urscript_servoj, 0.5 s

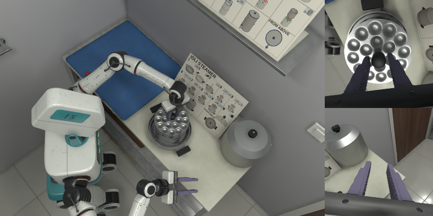R joints 112 67 -88 126 -119 71 85, 554 -256 1099, 84 5 -54, -16 -93 -34, 38. L joints 134 12 -129 68 -41 87 150, 523 115 1057, 0 0 -100, 93 37 0, 41. Torso joints 289. Base. Camera 290 -518 2394, 12 45 -88, 99 -15 6
servoj([1.9570, 1.1607, -1.5440, 2.1953, -2.0733, 1.2418, 1.4806]) # right
rq_move(180) # right
servoj([2.3353, 0.2154, -2.2469, 1.1825, -0.7191, 1.5137, 2.6234]) # left
rq_move(173) # left
set_torso([0.289])
set_base([0.000, 0.000, 0.0000])

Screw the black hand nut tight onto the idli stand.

servoj([2.3369, 0.2135, -2.2510, 1.1837, -0.7151, 1.5107, 2.6559]) # left
rq_move(253) # left
